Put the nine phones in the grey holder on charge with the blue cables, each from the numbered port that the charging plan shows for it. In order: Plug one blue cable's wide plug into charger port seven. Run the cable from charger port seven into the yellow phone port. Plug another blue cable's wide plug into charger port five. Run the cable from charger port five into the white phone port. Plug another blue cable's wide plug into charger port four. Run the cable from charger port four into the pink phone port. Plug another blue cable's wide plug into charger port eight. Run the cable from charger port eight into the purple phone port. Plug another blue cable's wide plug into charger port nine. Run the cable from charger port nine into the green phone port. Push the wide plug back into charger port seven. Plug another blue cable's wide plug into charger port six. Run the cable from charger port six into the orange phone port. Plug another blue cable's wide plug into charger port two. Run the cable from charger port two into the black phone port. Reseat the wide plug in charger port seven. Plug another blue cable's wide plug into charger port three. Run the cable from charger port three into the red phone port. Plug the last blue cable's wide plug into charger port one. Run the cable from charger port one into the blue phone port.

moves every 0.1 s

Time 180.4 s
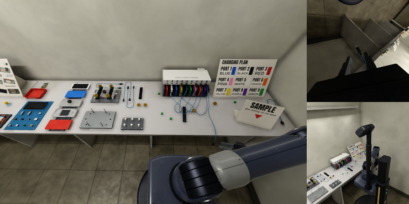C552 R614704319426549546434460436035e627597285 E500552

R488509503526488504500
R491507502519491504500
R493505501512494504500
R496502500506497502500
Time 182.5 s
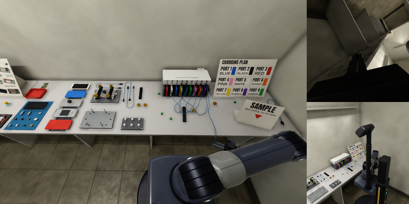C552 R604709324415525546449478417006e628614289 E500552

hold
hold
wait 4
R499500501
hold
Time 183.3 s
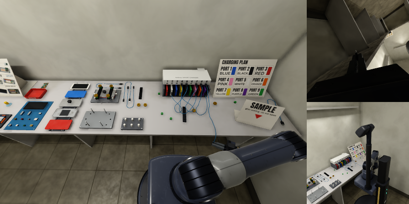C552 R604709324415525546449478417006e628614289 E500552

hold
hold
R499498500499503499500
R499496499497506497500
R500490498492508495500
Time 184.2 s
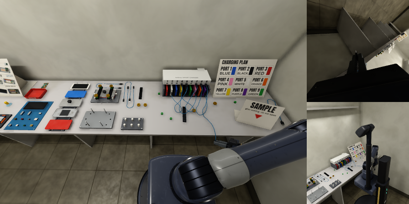C552 R604698323426552543436464432006e623586290 E500552

R501456503469485486500
R503459507473478484500
R506461511478474481500
R508465516485470477500
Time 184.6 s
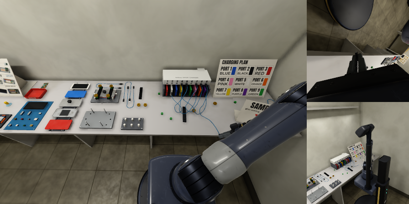C552 R606680326438579495445452432006e603563303 E500552

R509469519492466474500
R510472523498464473500
R508474526503464474500
R504477530507463476500
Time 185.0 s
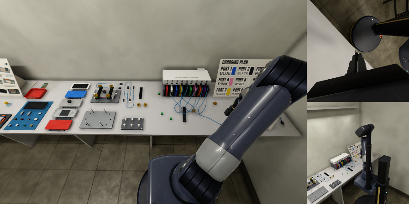C552 R610667336485594470471467410006e581549310 E500552

R498481532510462481500
R492485536511461488500
R486488540512459493500
R482491543511457497500
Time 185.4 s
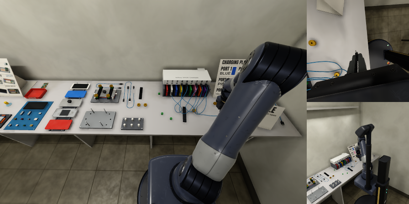C552 R607660352518598488523484404006e567541308 E500552

R478492544510455500500
R476495545508456503500
R474498546506457505500
R473503546503459505500
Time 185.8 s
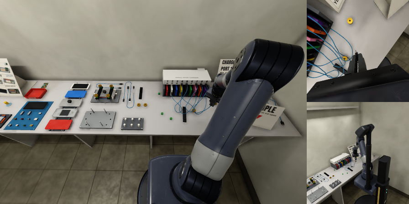C552 R598658369517598510573495432006e563541310 E500552

R472507545501461504500
R474511543500466503500
R477514540499472502500
R483515533498480501500
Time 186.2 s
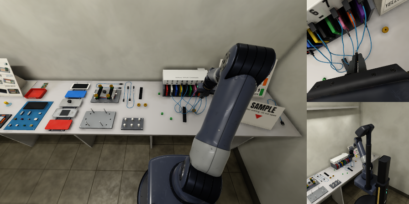C552 R585663390503599516599499486006e562548321 E500552

R488514526499486501500
R494511517500493501500
R498508510500497500500
R499504504
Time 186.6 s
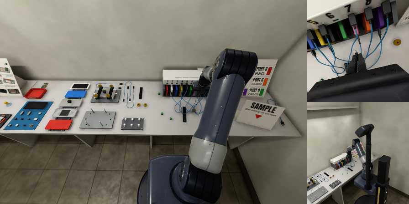C552 R582668399500599515600500500006e562555328 E500552

hold
hold
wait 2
R501499499
R501499498
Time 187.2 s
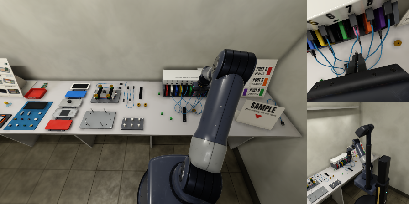C552 R582668399500599515600500500006e562556329 E500552

hold
hold
hold
R499502501
R497507503
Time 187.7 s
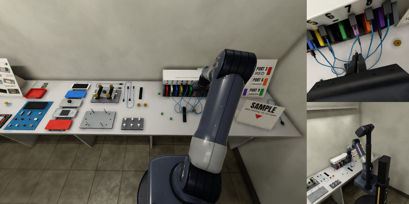C552 R582669399500599515600500500006e562556329 E500552

R494514506
R492518509499500500500
R491519511
R492517511
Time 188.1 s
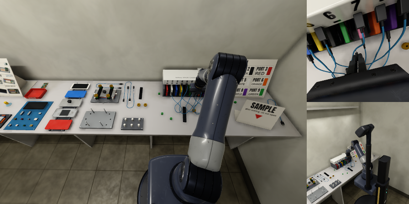C552 R579675403500599514600500500006e561562334 E500552

R494513509500501501500
R496508507
R498503506500500500500
R500500506
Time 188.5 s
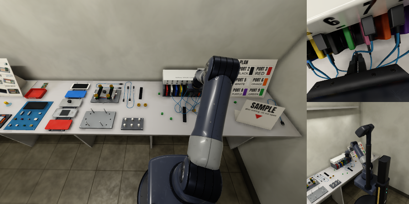C552 R577681407500599513600500499006e561566337 E500552

R500498506
R500499505
R500499505
R500499506
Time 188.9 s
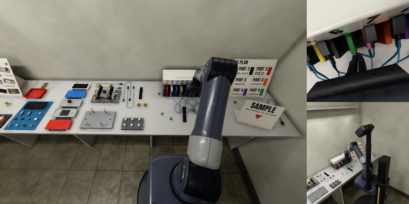C552 R577681410500599513600500499006e561568339 E500552

R500499507
R501499507
R501498507
R500498505
